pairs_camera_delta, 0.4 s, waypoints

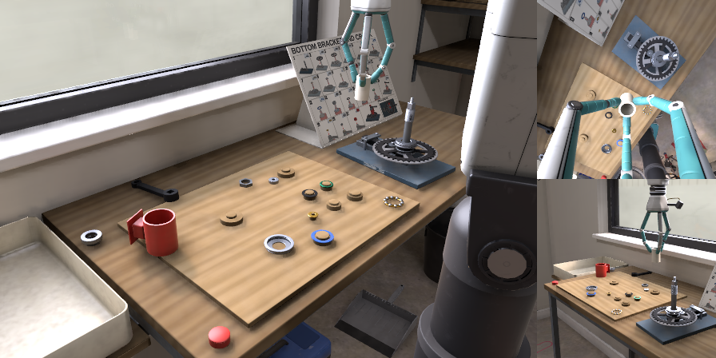R 214 -226 1051, -1 89 46, 71 33 -63, 26, tips 0 -17 199, 17 11 199, -18 11 199. Base. Camera 532, 0 -89 -46

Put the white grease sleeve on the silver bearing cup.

position x=+108 y=-19 z=+34 rotation rx=+0.0 ry=+0.1 rz=-0.1 grip=-15 thumb thumb_x=+0 thumb_y=+6 thumb_z=-1 index index_x=-9 index_y=-6 index_z=-3 middle middle_x=+10 middle_y=-6 middle_z=-3 | base forward=+0 left=+0 turn_left=+0.0
